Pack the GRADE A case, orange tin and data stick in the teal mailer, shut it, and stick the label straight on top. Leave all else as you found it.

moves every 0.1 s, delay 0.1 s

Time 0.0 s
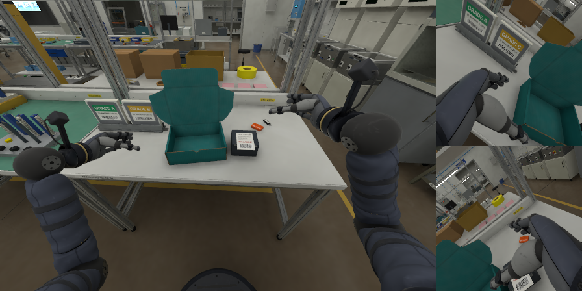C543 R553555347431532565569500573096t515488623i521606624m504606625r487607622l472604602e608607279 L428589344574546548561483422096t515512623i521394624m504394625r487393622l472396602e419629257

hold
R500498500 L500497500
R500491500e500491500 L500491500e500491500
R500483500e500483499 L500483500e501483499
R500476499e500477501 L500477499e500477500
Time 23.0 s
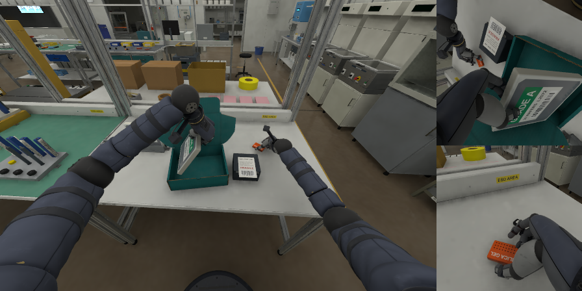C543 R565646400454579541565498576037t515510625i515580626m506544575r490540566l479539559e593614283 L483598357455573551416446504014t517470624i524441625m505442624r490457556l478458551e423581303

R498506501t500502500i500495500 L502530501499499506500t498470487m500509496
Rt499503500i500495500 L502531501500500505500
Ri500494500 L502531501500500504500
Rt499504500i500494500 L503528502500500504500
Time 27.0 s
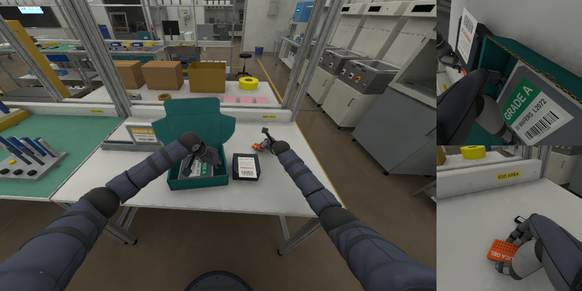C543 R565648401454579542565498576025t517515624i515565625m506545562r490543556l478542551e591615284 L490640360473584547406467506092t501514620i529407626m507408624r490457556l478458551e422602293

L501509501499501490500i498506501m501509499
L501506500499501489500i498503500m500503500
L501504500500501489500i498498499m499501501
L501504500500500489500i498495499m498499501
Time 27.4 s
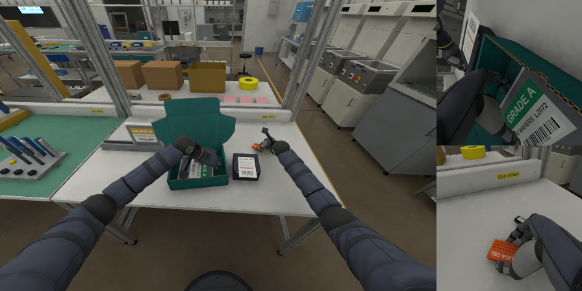C543 R565648401454579542565498576025t517515624i515565625m506545562r490543556l478542551e591615284 L491643361487588546402481507085t501514620i527412627m508417623r490457556l478458551e420606289

R500496500 L501499501500500490500i497495499m497499501
R500486499e507495501 L500486501500501492500i497497499m498499501
R495474496500498500500t499528494i505474490 L498473498500501495500i497499500
R485466488500496500500t499519497i503482494l500501499 L493462492m499500501
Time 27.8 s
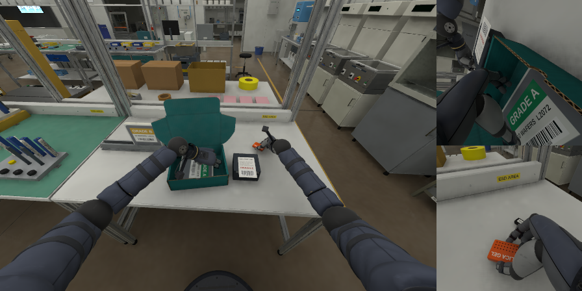C543 R564644401455579541565497576025t515515624i515565625m506545562r490543556l478542551e592614284 L492640361499589546400494508088t501514620i523407625m505415625r490457556l478458551e418608286

R474464479500493500500t499516498i502485496 L487457486500498499500
R466468473500491500500t503517498i500484495 L482456480500493498500i499500500
R462473470500489500500t504522496i502481493 L481462475499488497500
R460475469500489500500t505526495i504477492l501499500 L481471473498485496500
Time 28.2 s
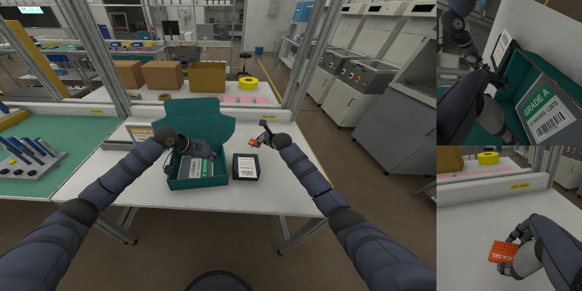C543 R553631391450579536556497583026t513514625i515566626m506545562r490543556l478543550e596613282 L486622354498589546400497502088t501515620i521407626m504416625r490457556l478458551e410603285

R461475469500489500500t504529494i504475491e504499498 L482479473497483495500
R461475469500489500500t504532492i505472489e503498501 L482482474497482494500
R461475469500489500500t504534491i504469487 L482480476497482494500
R460476470499489501500 L483476481498482494500
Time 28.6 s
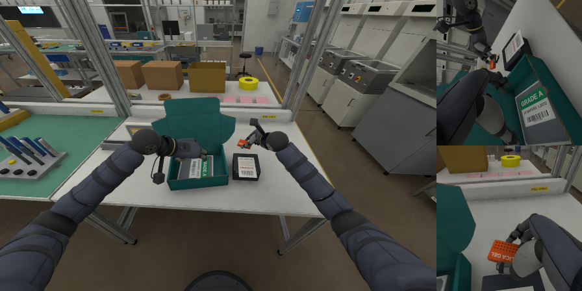C543 R536620378446579528543497590025t515515625i515565625m506545562r490543556l478542550e597613281 L478613343494591542403505476088t501515620i521407626m504416625r490457556l478458551e401603278

R457478472499488501500t503532492i506471488 L484472486498482493500
R454483475500487500500 L485468491497482493500
R451490480500486500500t502526494i504476491 L486464497497482492500
R448498485500486500500t502522496i504479493e478499513 L487459503497483492500
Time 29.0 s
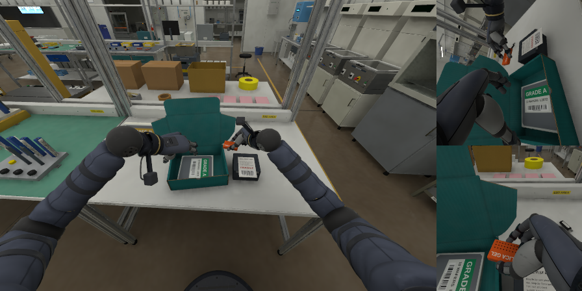C543 R517612366441579518526497597025t516515625i515566625m506545562r490543556l478542550e593614285 L471600337493593537414513451088t501515620i521407626m504416625r490457556l478458551e396601275

R446504491500486500500t502516498i503485496 L488456508497483491500
R446510497500485500500t502517497i503484495 L489452513498483491500
R446515501500485501500 L489452516498484491500
R447518503500486501500t501522496i502480493 L488453518497484490500
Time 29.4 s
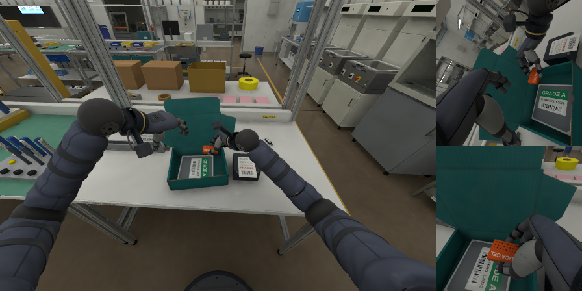C543 R494614362439579505504497600026t516515625i516566626m506545562r490543556l478542550e582613290 L466581341497595533431522431088t501515620i521407626m504416625r490457556l478458551e397594281

R451521503500488500500t501525495i503477492 L488456519497484490500
R458529503500490500500t502528494i504474491 L487462520498484490500
R468536502500492500500t502531493i505472489 L486469522498484490500
R480542501t503534491i506469487e488508494 L485477523497485489500
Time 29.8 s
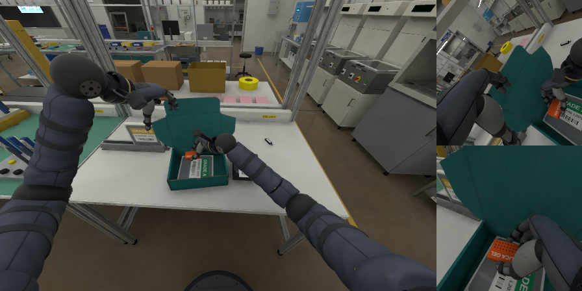C543 R474625363439579494487498599025t516515624i515566626m506545562r490543556l478542550e568613294 L461563349505596529453527416088t501515620i521407626m504416625r490457556l478458551e401585290

R490542500e494510491 L484484525496485489500
R496534500 L482492527496485489500
R497522499t502532492i505471488 L482498529497485489500
R499511499t501523495i504478492 L481506530497486488500
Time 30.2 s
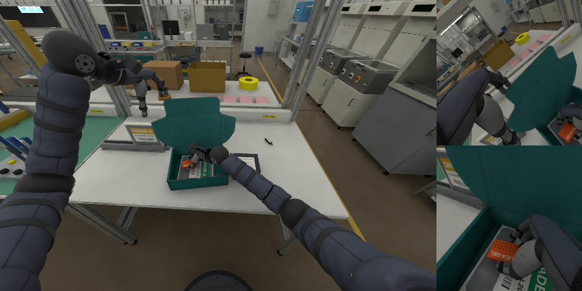C543 R469640363439579492485498599025t517515625i515566626m506545562r490543556l478542550e564616291 L454557360515596525478528406088t501515620i521407626m504416625r490457556l478458551e403580293

Rt501516498i502485496 L479512531496486488500
R501500501i499484495 L478518533496486488500
L482518528497489490500
L491511515498494494500
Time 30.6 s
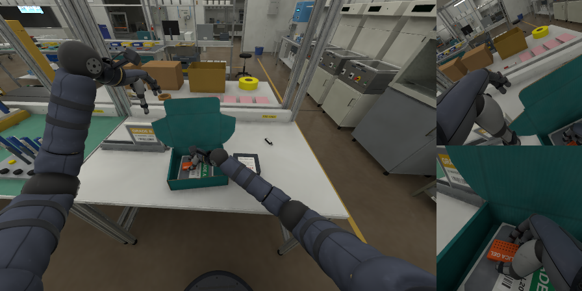C543 R469642363439579493485498599026t517514625i515566626m506545562r490543556l478542550e563617290 L446563374527593523502524403088t501514620i521407626m504416625r490457556l478458551e404583293

L497503504
hold
hold
hold
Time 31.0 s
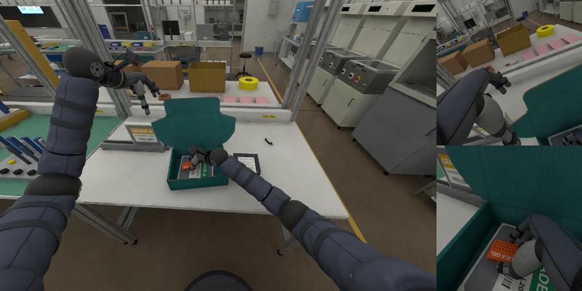C543 R469642363439579493485498599026t517514625i515566626m506545562r490543556l478542550e563617290 L444565376529593523506522403088t501515620i521407626m504416625r490457556l478458551e405584293

L496505506499497498500
L493508511499495496500
L495506509499497497500
hold
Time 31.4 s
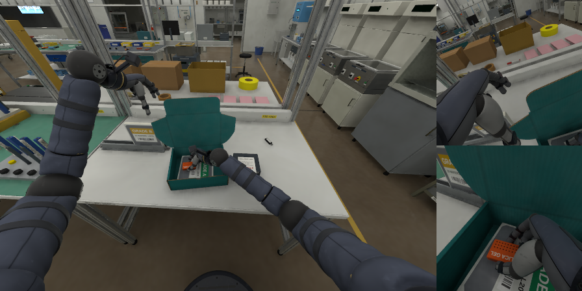C543 R469642363439579493485498599026t517514625i515566626m506545562r490543556l478542550e563617290 L442567379532592523511521403088t501515620i521407626m504416625r490457556l478458551e405585293

L500500500
hold
Rt500513498i502488497 Lt514489505i503502500m502504500r500503510l501503509
R500501500t500504500i501496499 Lt514481505i503510500m502512500
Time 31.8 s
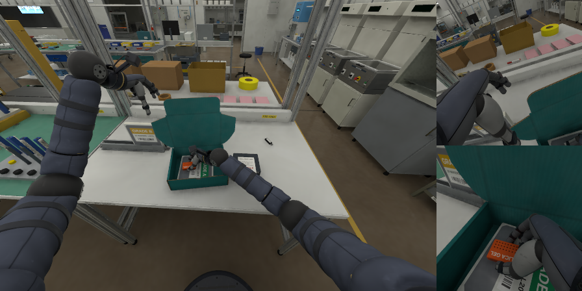C543 R469642363439579493485498599026t517514625i515566626m506545562r490543556l478542550e563617290 L442567379532592523511521403088t501514620i521407626m504416625r490457556l478458551e405585293

Rt500499500i500501500 Li502510500m502512500r500502509
Rt500498500i500502500 Lt504488501i500511500m501512500
R500499499t500497500i500503500 Lt501491500i500511500m500512500
R501496500t500496500i500504500 Lt501492500i500512500m500512500
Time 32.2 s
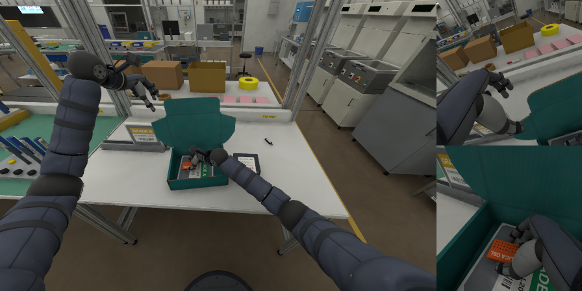C543 R469642363439579493485498599029t517512625i515568626m506545562r490543556l478542550e563617290 L442567379532592523511521403056t514495625i524419626m506429626r490460566l479461560e405585293

R502491500t499490499i500516499m500499505r500498504l501498502 L501500500t500492500i500512500m500506500
R504478500t499495500i500514500m500499506l500498505 L507504500502500500500t500491500i500513500m500505500
R506465500t498500500m500500506r500498507l500499504 L514509501503500500500t500490500i500513500
R515457501500503500500t499505500i500503500m500500506r500500504l500499506 L518512501505500500500t500488499i500507499
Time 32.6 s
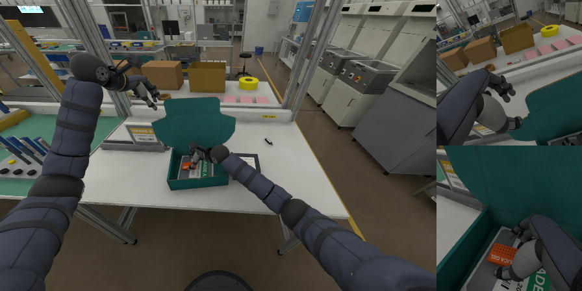C543 R470635363439579493485498599043t516505624i515582626m506544567r490541559l478540554e564616291 L444568379532592525511522403034t515485625i524434626m506439626r490460566l479461560e406586293

R525458502500506500500m500500506r500500502 L519512501506500501500t500486499i500505499
R538469501500512500500r500500502l501499504 L518512500507500501500t500486500
R548479500500516500500r500500502e529502492 L517510500508500501500t500497499i500502500m500502499
R554487500500518500500m500500501e532505487 L513509500508500501500t501490497i499507498m500507497r500500498l500499498
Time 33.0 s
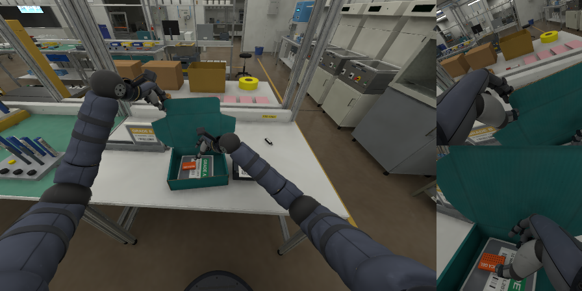C543 R483620363439579501499497600039t515510624i515583625m506544573r490541563l479539559e571614293 L452573380531589533511531406014t515470625i524441625m506441626r490460566l479461560e408592291

R555490501500519500500r500500502e529505486 L510507500507500501500t500497499i500499500m500501499r501500500l500499500
R555493502500519500500e526505485 L505504500504500500500t501487497i499503499m500504498r500500499l500500499
R554494505500519500500e524503486 L502501500t502480494i499506498m499507497r500500497l501500497
R554497508500519500500r500499501e521502488 Lt503474489i498512495m499511494l501500497
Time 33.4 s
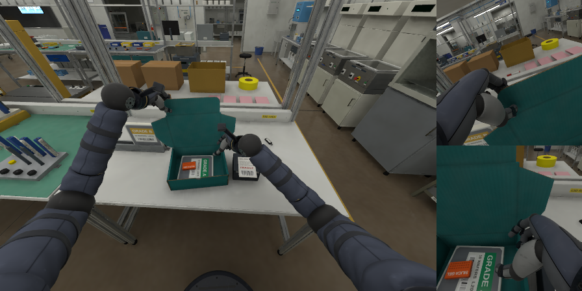C543 R506616365441579518526497597038t515510624i515584625m506544574r490541565l479539559e583616287 L455576380530587540510539408003t516462622i523444624m506445624r490460565l478461559e409597289

R553500512500519500500e518501490 Lt502483492i498509496m499508496
R552504517500518500500e515500491 Lt501491497i499506498m500505498r500500497l501499498
R550507521499518500500e512499494 Lt500497499i499503499m500502500l500500498
R547511524499517500500e508498497 Lt500499500i500502500m501501500r500500497l500500498
